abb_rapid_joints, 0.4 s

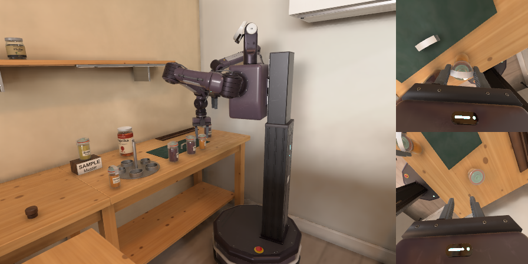R joints -27 131 35 126 -68 29 105, 391 -254 234, 0 -1 -100, 76 -66 0, 38. L joints 103 9 -112 110 -66 6 139, 361 -12 85, 0 -1 -100, -77 -64 1, 54. Torso joints 618. Base. Camera -374 1272 494, 50 -83 -25, -86 -50 -3
T_ROB_R: MoveAbsJ [-27.1,131.4,35.4,126.3,-67.9,28.7,105.2], vmax, fine, tool0;
T_ROB_R: g_MoveTo 38.0;
T_ROB_L: MoveAbsJ [103.3,9.3,-112.5,109.9,-66.2,5.5,139.2], vmax, fine, tool0;
T_ROB_L: g_MoveTo 53.9;
Set_torso [618.0];
Set_base [0.0,0.0,0.0];

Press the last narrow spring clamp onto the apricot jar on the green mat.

T_ROB_R: MoveAbsJ [-26.8,131.3,35.5,126.6,-68.0,28.7,105.3], vmax, fine, tool0;
T_ROB_L: MoveAbsJ [104.7,9.5,-112.4,110.9,-65.8,6.4,139.9], vmax, fine, tool0;
T_ROB_L: g_MoveTo 44.1;
Set_base [0.1,-0.1,0.0];
